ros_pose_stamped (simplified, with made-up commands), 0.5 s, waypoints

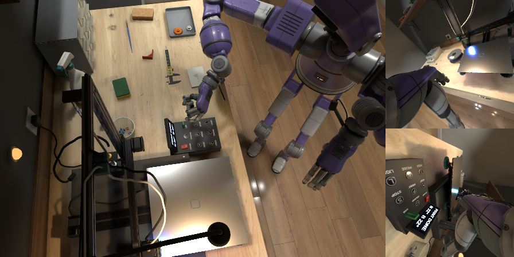R 510 -359 180, 61 -60 -51, 69 72 -2, 33, tips 15 14 109, 15 80 110, 6 43 74, -10 40 66. L 494 126 334, 0 0 -100, -100 0 0, 96, tips 15 12 123, 21 -106 124, 4 -106 125, -13 -107 122. Camera 953 -18 1179, -37 -24 -90, -59 81 2
right_pose: {position: {x: 0.5104, y: -0.3585, z: 0.1804}, orientation: {x: 0.322, y: 0.807, z: -0.193, w: 0.456}}
right_gripper: {position: 0.0326}
right_thumb: {thumb_x: 0.0150, thumb_y: 0.0137, thumb_z: 0.1087}
right_index: {index_x: 0.0153, index_y: 0.0795, index_z: 0.1100}
right_middle: {middle_x: 0.0065, middle_y: 0.0431, middle_z: 0.0737}
right_ring: {ring_x: -0.0098, ring_y: 0.0404, ring_z: 0.0658}
left_pose: {position: {x: 0.4938, y: 0.1261, z: 0.3340}, orientation: {x: 0.708, y: -0.706, z: 0.000, w: 0.001}}
left_gripper: {position: 0.0960}
left_thumb: {thumb_x: 0.0151, thumb_y: 0.0120, thumb_z: 0.1231}
left_index: {index_x: 0.0211, index_y: -0.1056, index_z: 0.1242}
left_middle: {middle_x: 0.0040, middle_y: -0.1062, middle_z: 0.1253}
left_ring: {ring_x: -0.0126, ring_y: -0.1069, ring_z: 0.1215}

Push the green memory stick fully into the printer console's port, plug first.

finished: true
